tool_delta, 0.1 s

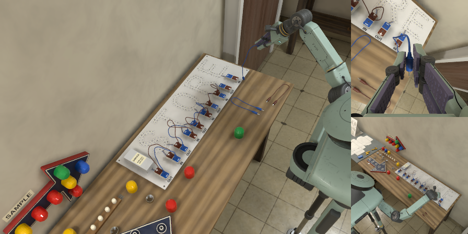R 330 1001 1217, -52 78 34, 6 -37 93, 11. Base. Camera 2102, -7 78 62, 100 8 0

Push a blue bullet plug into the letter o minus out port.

R532495467492516525499
